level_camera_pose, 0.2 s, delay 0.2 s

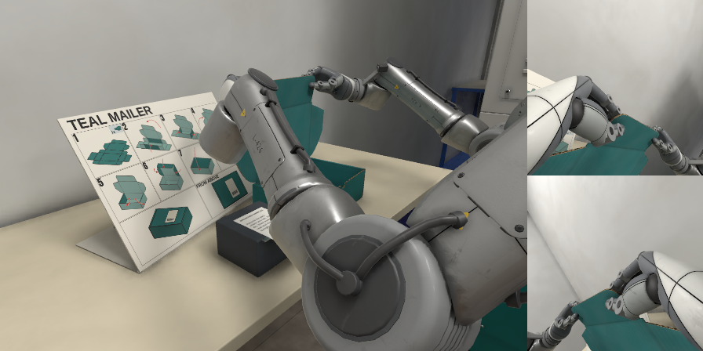R 118 86 870, -62 11 -78, -74 -42 53, 0, tips 18 44 134, 24 60 136, 6 57 134, -11 53 131. L 4 86 729, 63 10 77, 68 41 -61, 0, tips 17 -43 133, 25 -59 135, 6 -56 135, -11 -53 131. Base. Camera 372, 0 36 93, 100 1 0
R530521468438511422426458553000t500500500i500500500m500500500r500500500 L501521432563510577568541439000t500500500i500500500m500500500r500500500 B500500500

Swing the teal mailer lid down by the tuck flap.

R533524465439514422441426533000t501515494i499488495m501497499r500499500 L504524430562514577546573450000t500488495i498511496m500503499r500501500
